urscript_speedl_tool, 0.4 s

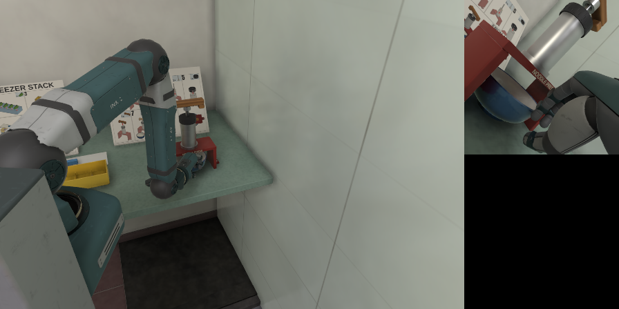R -120 659 915, 23 79 57, 29 -62 73, 18, tips 15 30 125, 21 63 126, 4 63 125. Base. Camera 1525, 1 54 84, 100 -2 0

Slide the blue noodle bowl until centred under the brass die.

speedl(in_tool([-0.032, -0.012, -0.038, 0.08, -0.02, 0.05]), a=5)
rq_move(209)
set_thumb([0.000, 0.000, 0.000])
set_index([0.000, 0.000, 0.000])
set_middle([0.000, 0.000, 0.000])
set_base([0.000, 0.000, 0.000])
